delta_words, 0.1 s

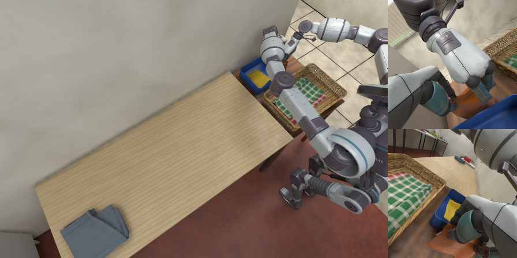R 616 1408 1231, 0 100 0, -82 0 -57, 0, tips 21 47 154, 28 67 155, 9 66 156. L 565 1402 1308, -1 100 0, -82 -1 -57, 0, tips 22 -46 154, 28 -66 155, 3 -61 154. Base. Camera 1500, -3 90 43, 100 4 0

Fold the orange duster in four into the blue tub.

R left 14 down 6 near 10 tipaway 0t505541481i501475488m498484492 L left 15 down 6 near 10 tipaway 0t505462483i500524489m504512494 B500500500
